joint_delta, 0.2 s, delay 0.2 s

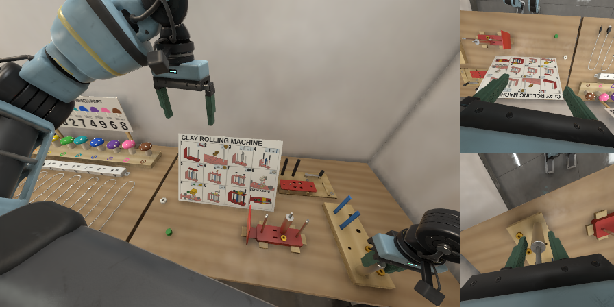R joints 86 68 -88 121 -105 80 -127, 376 -320 108, 1 1 -100, -3 100 1, 42. L joints 121 44 -73 99 -73 115 -119, 440 235 434, 0 0 -100, 0 100 0, 110. Torso joints 485. Base. Camera 136 26 616, 72 24 -65, 31 -95 0

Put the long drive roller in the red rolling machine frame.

R500498500500499500497472
